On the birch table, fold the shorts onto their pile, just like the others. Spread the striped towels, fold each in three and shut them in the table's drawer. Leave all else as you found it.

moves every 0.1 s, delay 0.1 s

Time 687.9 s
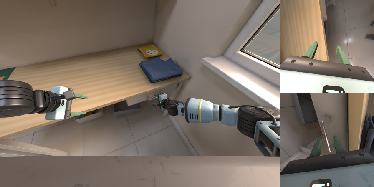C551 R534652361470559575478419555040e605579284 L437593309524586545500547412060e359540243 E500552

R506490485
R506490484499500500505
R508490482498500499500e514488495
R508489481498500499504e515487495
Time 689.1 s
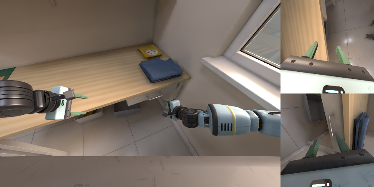C551 R544638336472564571476423559058e624567273 L437593309524586546500547412060e359540243 E500552

hold
hold
hold
hold
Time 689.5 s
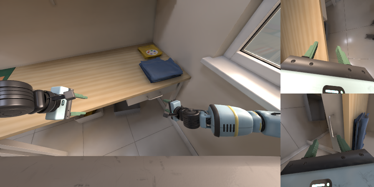C551 R545637335471564571476423559061e625567273 L437593309524586545500547412060e359540243 E500552

hold
hold
hold
hold
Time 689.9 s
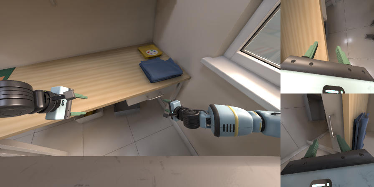C551 R544637335471564571476423559061e625567273 L437593309524586545500547412060e359540243 E500552

hold
hold
hold
hold
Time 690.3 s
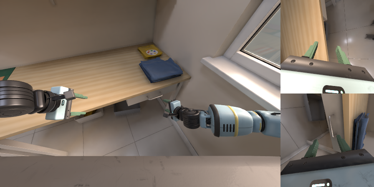C551 R544637335471564571476423559061e625567273 L437593309524586545500547412060e359540243 E500552

done
